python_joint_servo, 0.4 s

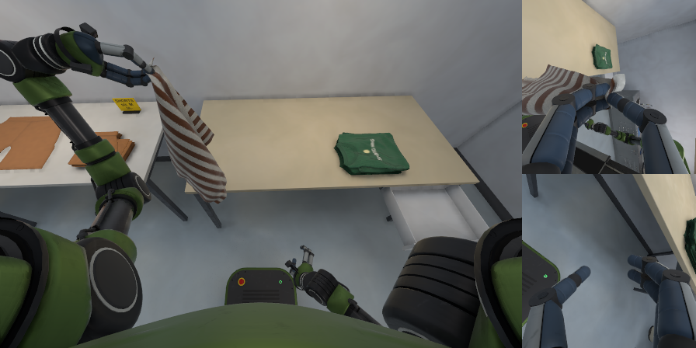R joints -45 -51 122 6 -51 71, 229 -166 853, 70 -7 -71, 56 -56 61, 52, tips 0 -35 145, 12 34 147, -12 34 146. L joints 34 48 102 119 -95 135, 554 279 1471, 29 -83 -47, -20 -53 82, 0, tips 0 5 142, 12 -7 145, -12 -5 143. Torso joints 722. Base. Head 0 57. Camera 102 1 1714, 54 0 -84, 0 -100 0
right.servo_j([-0.793, -0.895, 2.137, 0.108, -0.893, 1.233])
right.gripper.move(0.052)
right.move_thumb(0.000, -0.035, 0.145)
right.move_index(0.012, 0.034, 0.147)
right.move_middle(-0.012, 0.034, 0.146)
left.servo_j([0.588, 0.837, 1.784, 2.081, -1.660, 2.356])
left.gripper.move(0.000)
left.move_thumb(0.000, 0.005, 0.142)
left.move_index(0.012, -0.007, 0.145)
left.move_middle(-0.012, -0.005, 0.143)
torso.move(0.722)
base.move(0.000, 0.000, 0.000)
head.move(0.001, 1.002)

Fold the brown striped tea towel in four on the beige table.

right.gripper.move(0.053)
right.move_middle(-0.012, 0.034, 0.147)
left.move_thumb(0.000, -0.016, 0.129)
left.move_index(0.012, 0.010, 0.135)
left.move_middle(-0.012, 0.011, 0.135)
head.move(-0.001, 1.003)
